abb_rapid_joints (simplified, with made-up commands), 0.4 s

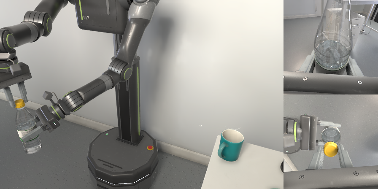R joints 76 -11 27 7 -98 131, 677 26 251, 0 0 -100, 97 -26 0, 30. L joints 23 -10 67 38 -25 -50, 692 19 118, 84 -45 -31, -48 -88 0, 56. Torso joints 820. Camera 1107 703 673, -77 -38 -51, -43 90 -1
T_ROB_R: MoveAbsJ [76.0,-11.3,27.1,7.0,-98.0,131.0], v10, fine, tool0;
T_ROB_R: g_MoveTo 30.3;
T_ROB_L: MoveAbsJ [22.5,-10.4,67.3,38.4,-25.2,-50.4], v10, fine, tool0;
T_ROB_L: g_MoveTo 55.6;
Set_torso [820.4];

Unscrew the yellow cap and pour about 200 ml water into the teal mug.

T_ROB_R: MoveAbsJ [76.6,-11.3,26.0,7.2,-97.7,89.8], v20, fine, tool0;
T_ROB_R: g_MoveTo 0.2;
T_ROB_L: MoveAbsJ [22.9,-9.6,67.1,41.8,-27.2,-53.3], v40, fine, tool0;
T_ROB_L: g_MoveTo 50.7;
